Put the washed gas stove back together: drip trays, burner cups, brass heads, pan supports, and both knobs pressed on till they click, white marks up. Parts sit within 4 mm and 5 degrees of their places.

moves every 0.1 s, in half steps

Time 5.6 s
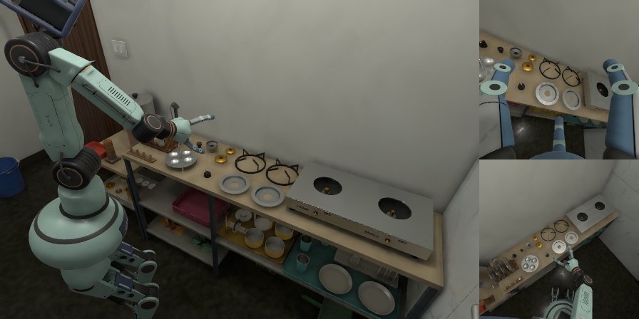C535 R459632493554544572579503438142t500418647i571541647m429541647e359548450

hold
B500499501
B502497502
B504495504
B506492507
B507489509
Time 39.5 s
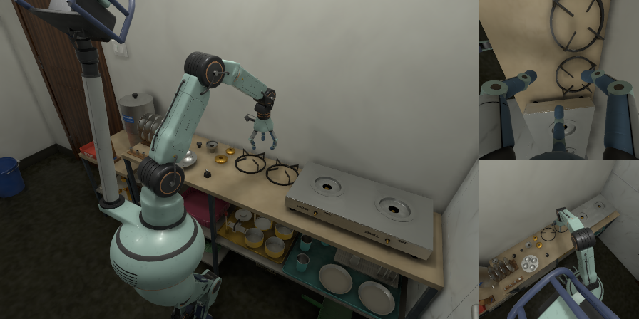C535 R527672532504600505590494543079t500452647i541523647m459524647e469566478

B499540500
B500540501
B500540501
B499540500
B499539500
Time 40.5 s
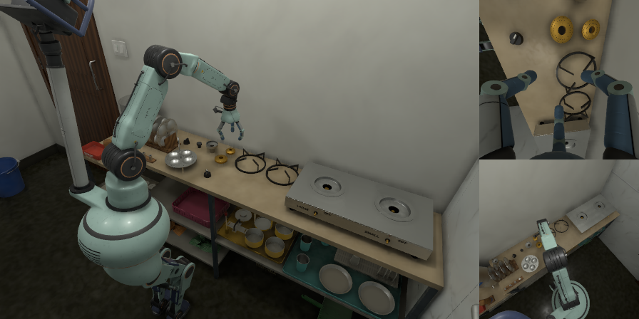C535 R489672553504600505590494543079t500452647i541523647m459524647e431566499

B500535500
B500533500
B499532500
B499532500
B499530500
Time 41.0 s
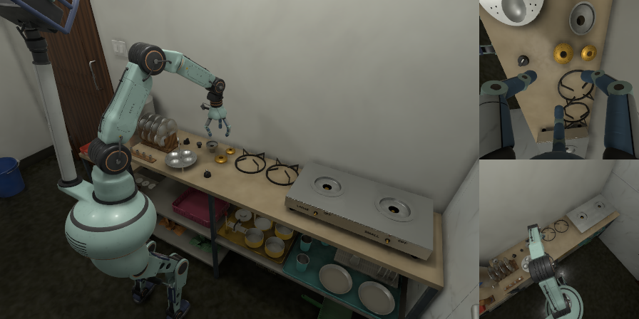C535 R473672562504600505590494543079t500452647i541523647m459524647e415566508

B500528501
B500527501
B500525500
B499524500
B499522500
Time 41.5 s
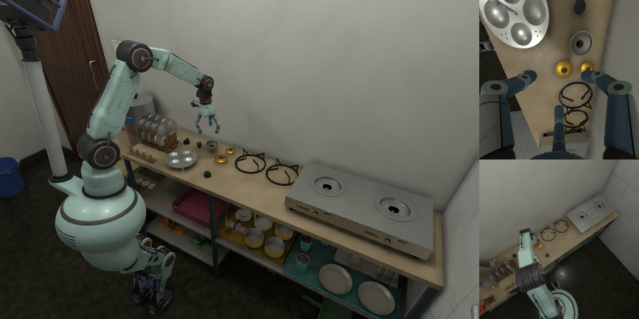C535 R460672570504600505590494543079t500452647i541523647m459524647e403566515

B499521500
B500519500
B500517500
B500514500
B500512500
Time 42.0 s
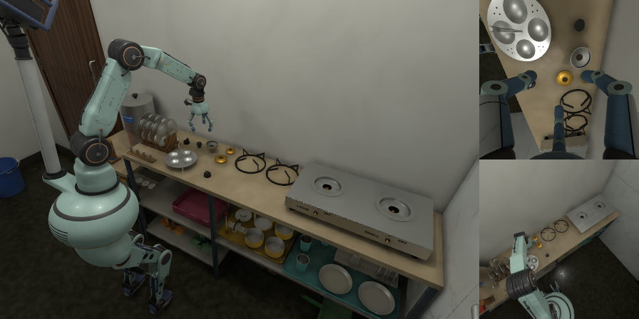C535 R452672574504600505590494543079t500452647i541523647m459524647e394566520

B500511500
B500509500
B500507500
B500505500
hold
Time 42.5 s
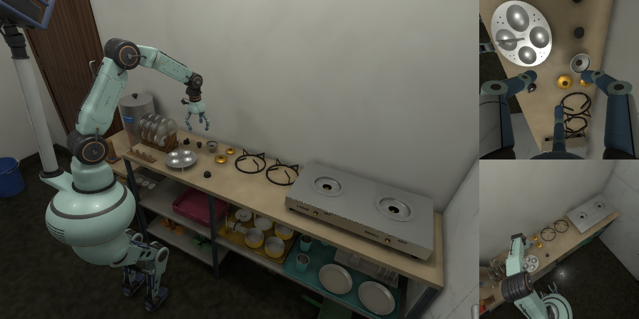C535 R448672577504600505590494543079t500452647i541523647m459524647e390566522

hold
hold
hold
hold
R483492514506502495500
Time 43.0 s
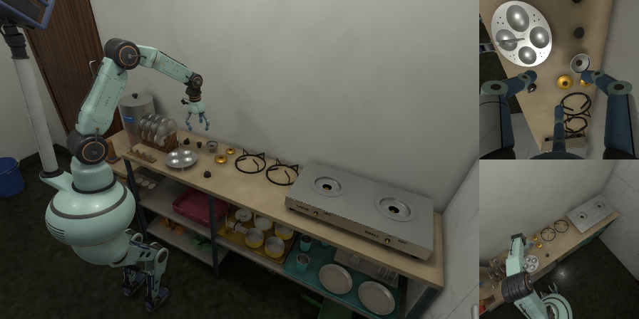C535 R448672577504600505590494543079t500452647i541523647m459524647e390566522

R467486532511506493500
R449478550519508490500
R436474561525510487500
R429474568529510489500
R425478572531510491500
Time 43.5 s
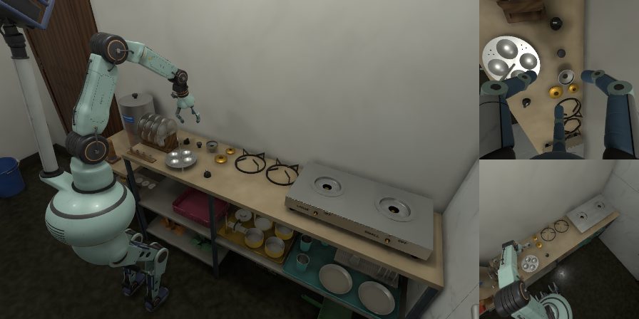C535 R434666591515596522592478533079t500452647i541523647m459524647e379560519

R423486574534512494500
R424492576534512498500
R424496576529510505500
R426498576519510512500
R426502578506510519500
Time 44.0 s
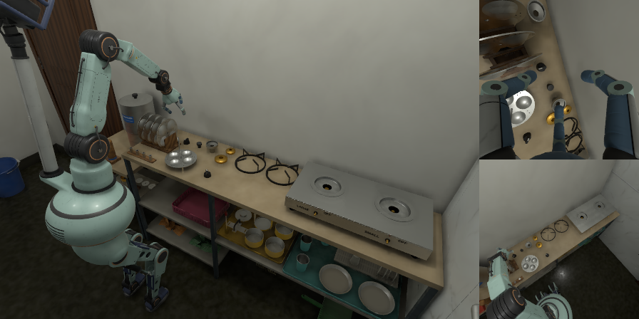C535 R414664612518588544595472516079t500452647i541523647m459524647e372558520

R426502580495510525500
R424504582487510528500
R424506580479510528500
R428512578474510525500
R430518578474512523500
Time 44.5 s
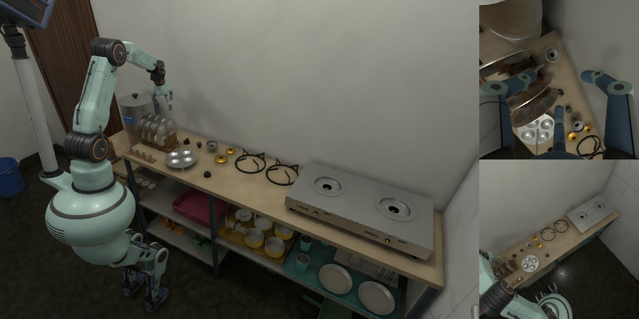C535 R393666633501596529600497508079t500452647i541523647m459524647e372570539

R439522567478510518500
R449520554481508512500
R464514540485506508500
R477510527490504505500
R491506513496502504500
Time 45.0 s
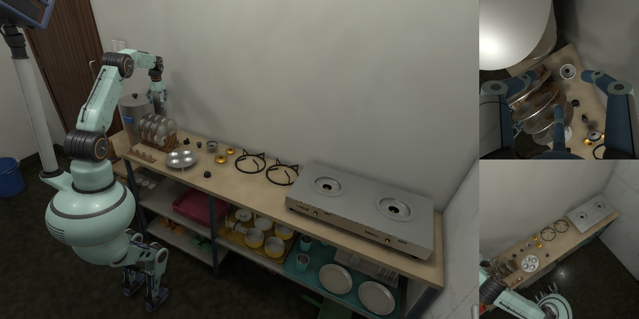C535 R381670646492599512600508500079t500452647i541523647m459524647e370587555

hold
R500498500
hold
hold
hold
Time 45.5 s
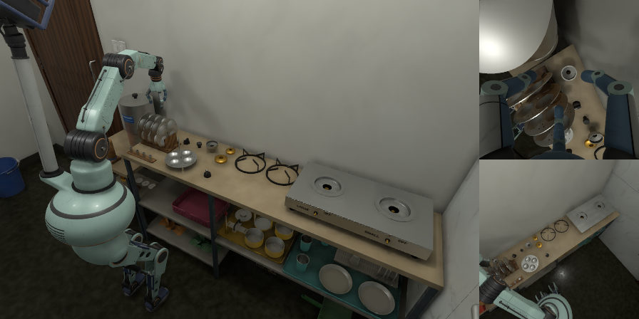C535 R380671647491599512600509499079t500452647i541523647m459524647e370588556

R512518501
R522538500
R522566500
R516584500
R506582501
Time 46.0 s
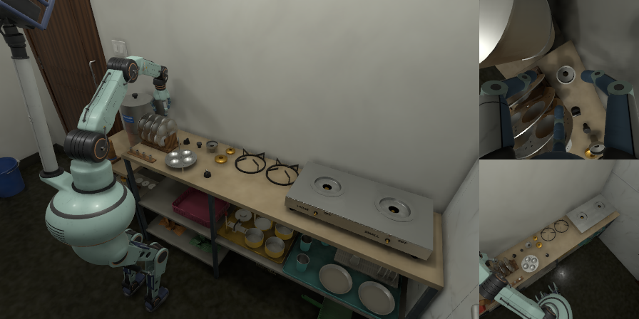C535 R385686647491599512600509499079t500452647i541523647m459524647e372593559

R502570500
R500552498
R500534500
R500518500
hold
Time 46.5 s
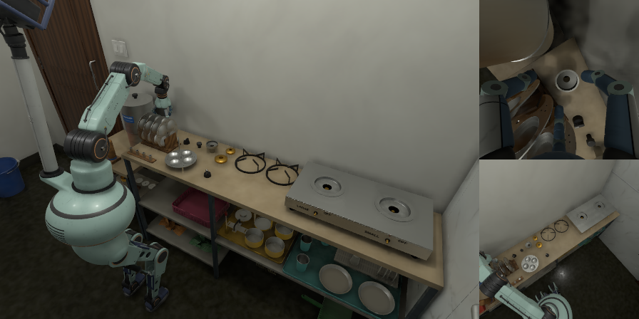C535 R385696647491599512600509500079t500452647i541523647m459524647e373598561

hold
hold
hold
R498520502
R498540502500502498500
R498552504
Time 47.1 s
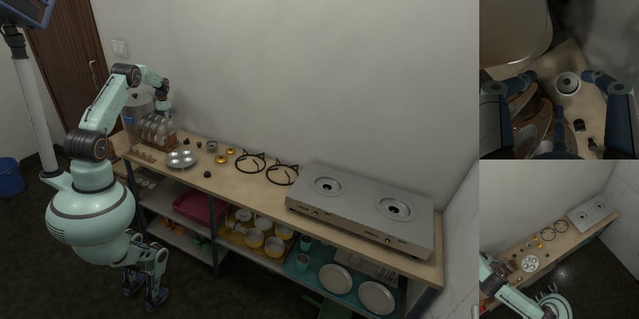C535 R384702647492599512600508499079t500452647i541523647m459524647e373600562

R498554502
R500544502500500500500
R500532502
hold
R500504500
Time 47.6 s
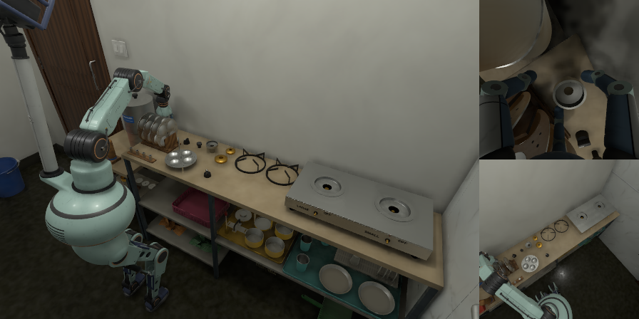C535 R384710647492599512600508499079t500452647i541523647m459524647e373606565

hold
Rt500506500i495497500m505497500
Rt500512500i489494500m510494500
Rt500512500m510494500
Rt500502499i497498499m503498499
Rt500502499i494497498m506497498
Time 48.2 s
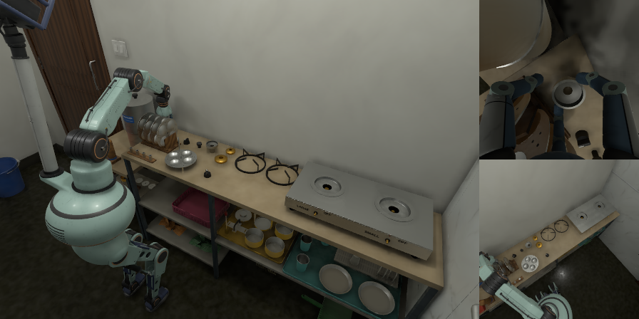C535 R384710647492599512600508499061t500463646i534519647m465519647e373606565

Rt500502499i493497498m508497498
Rt500506499i491496498m509496498
hold
hold
hold
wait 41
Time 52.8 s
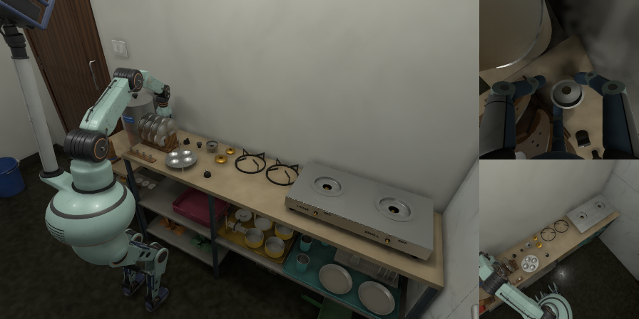C535 R384710647492599512600508499056t500468645i533516646m466517646e373606565

R500496500
R502492500
R504486498
R504482498500500498500
R504482498
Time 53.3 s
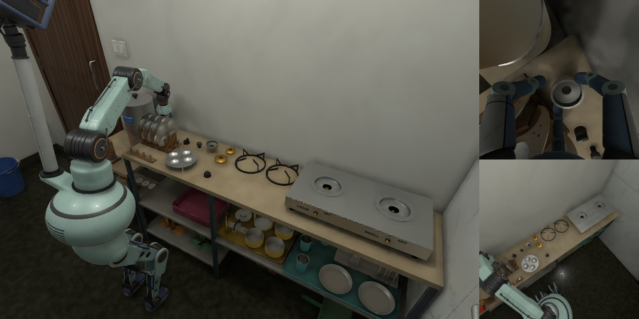C535 R385707647493599512600507499056t500468645i533516646m466517646e373604564

R504480498498500498500
R502478498
R500480500
R500488500
hold
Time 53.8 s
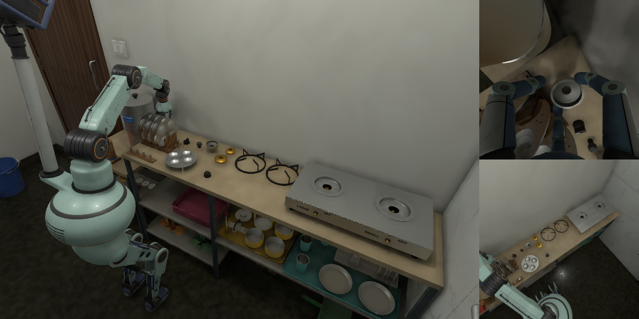C535 R386703647493599511600507498056t500468645i533516646m466517646e373602563

hold
hold
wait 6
R500478498
R502454498
R502428496
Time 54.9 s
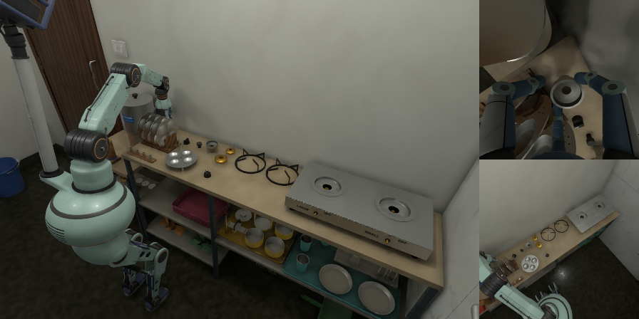C535 R386696646493599511600507498056t500468645i533516646m466517646e373599562

R499408494
R496402484
R495400470
R492400459
R491406451500498500500
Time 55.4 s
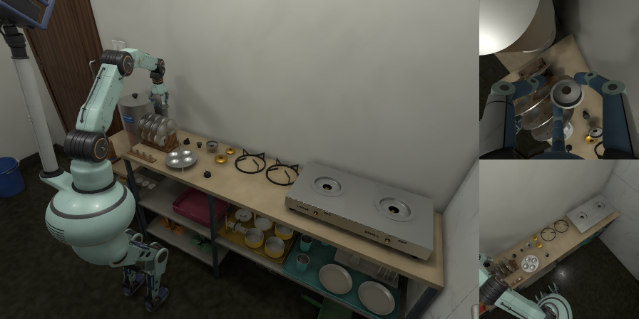C535 R384670639493599512600507499056t500468645i533516646m466517646e371583552

R490418439
R486432427
R483454413
R482472405
R483484415498502500500
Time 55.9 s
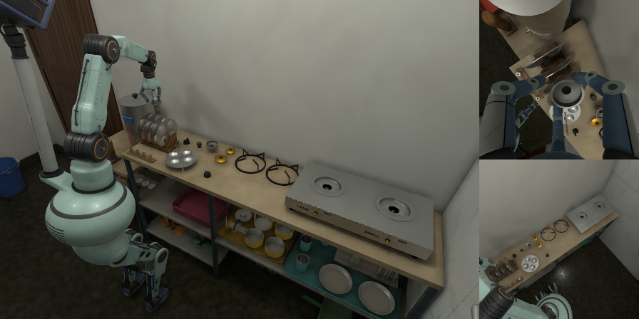C535 R380656617494599512600507499056t500468645i533516646m466517646e368564532

R486488427
R491492449
R494494466
R496496484
hold
